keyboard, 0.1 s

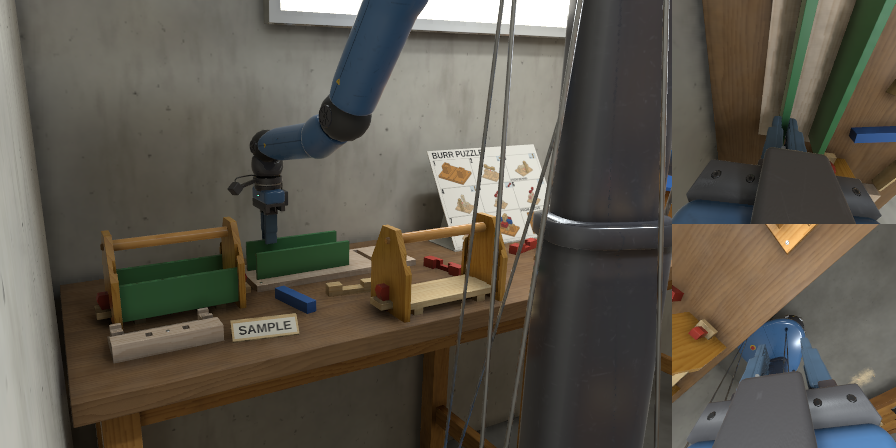R 547 300 1162, -2 99 14, 100 3 -4, 46. L -163 365 1319, 0 100 0, 46 0 -89, 9. Base. Camera 457, 0 24 97, 100 0 0

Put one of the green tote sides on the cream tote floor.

L> d7 r17 s1 x9
